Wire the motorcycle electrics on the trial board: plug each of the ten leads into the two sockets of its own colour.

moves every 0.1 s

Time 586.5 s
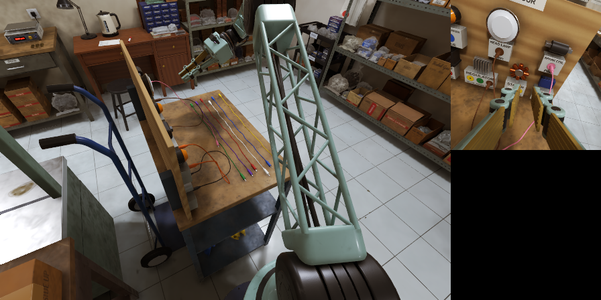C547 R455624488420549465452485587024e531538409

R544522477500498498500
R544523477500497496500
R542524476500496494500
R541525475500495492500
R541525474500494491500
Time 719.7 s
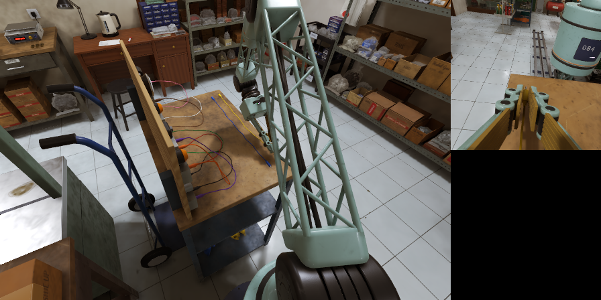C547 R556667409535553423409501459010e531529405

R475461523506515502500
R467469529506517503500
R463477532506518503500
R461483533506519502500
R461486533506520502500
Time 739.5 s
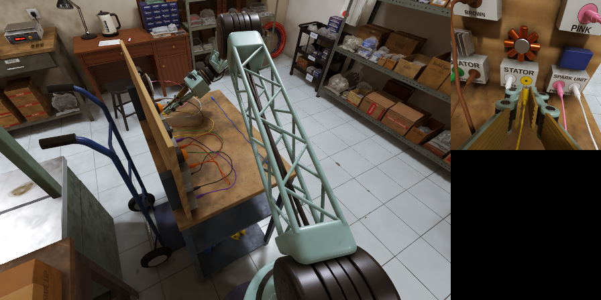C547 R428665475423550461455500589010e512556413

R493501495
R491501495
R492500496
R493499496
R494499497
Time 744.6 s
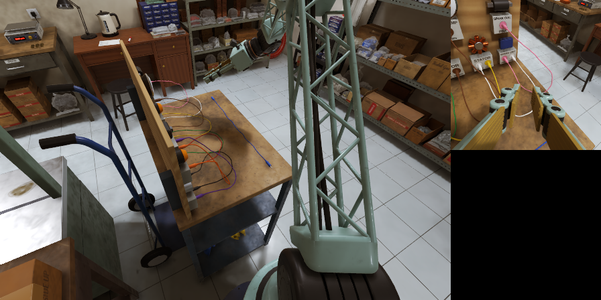C547 R485632499421560515520501598024e548510394

R534500512499519495500
R534503512499519495500
R534506512499519495500
R535508511498519495500
R531515510498519495500
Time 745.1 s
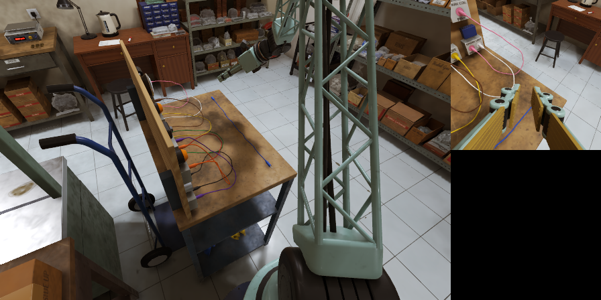C547 R501634505432564536548501588024e552500387

R524522506498520495500
R511531500498519495500
R495536494498518496500
R485539491498517496500
R485538491498515496500
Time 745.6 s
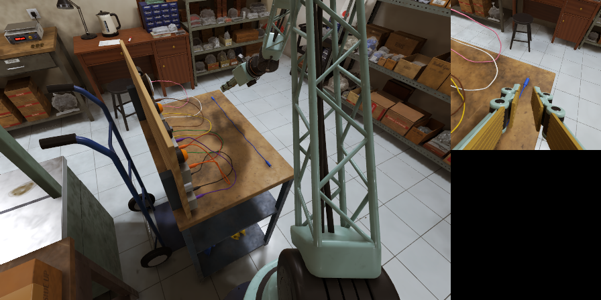C547 R504651504452569554575501566024e546499386

R490534494498511497500
R495527497498506498500
R498518499
R499508499500500499500
hold
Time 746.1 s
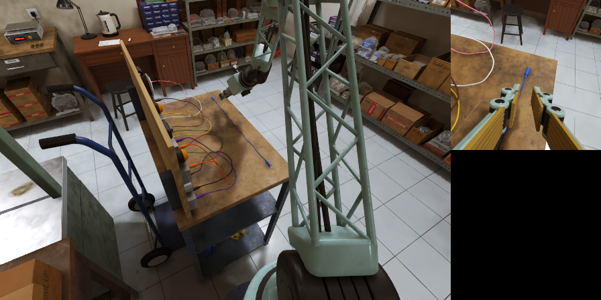C547 R502661502457571556580500560024e540503390

hold
hold
R494503507502502502500
R488506514505504504500
R484510518507506505500
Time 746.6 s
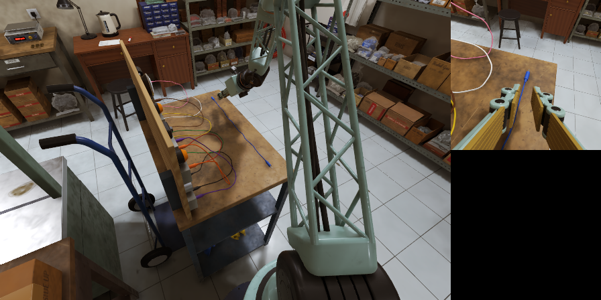C547 R499663506457567560582501558024e539506391

R484510519509508506500
R484511520511509506500
R484514521511509506500
R483516522510508504500
R483518524508506503500
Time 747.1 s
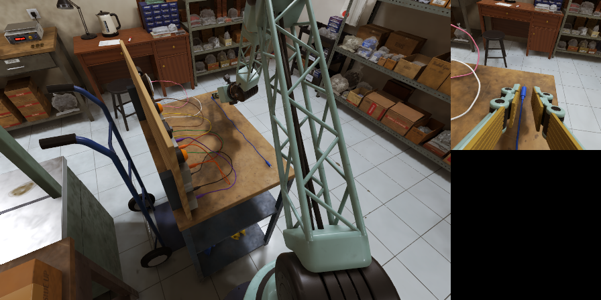C547 R490670517461553575589500546024e530518399

R484520521505504502500
R489518517
R494514510
R497511506
R499505502
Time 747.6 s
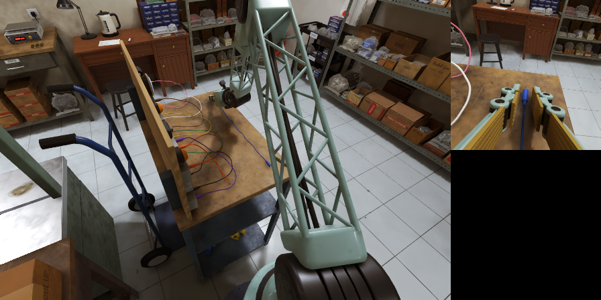C547 R486677523462550577590500544024e525529404

hold
hold
R499502500500500500476
hold
hold
hold
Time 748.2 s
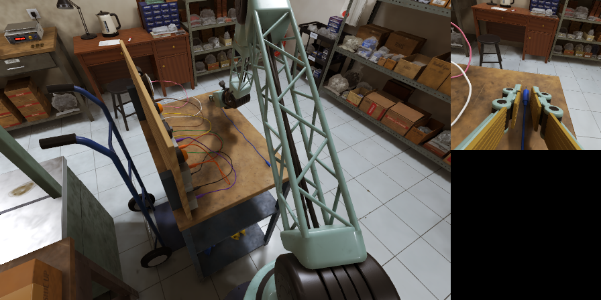C547 R486678523462550578590500544012e525530405

hold
hold
hold
hold
R501489495
R501477488500498500500
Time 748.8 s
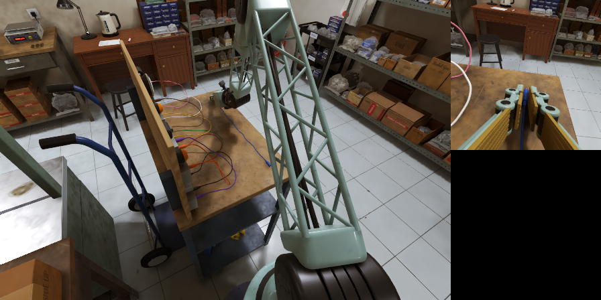C547 R486677522462550578590500544010e525529404

R501464476499493500500
R500461467499487500500
R500460459499482500500
R501462456499480501500
R501466455499478501500
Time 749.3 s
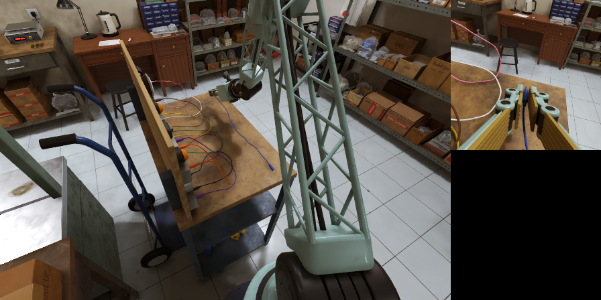C547 R486658505448550569580499561010e534510394

R500467454499477501500
R499470455498477501500
R500472456498477501500
R500473458499477501500
R499474458499477502500
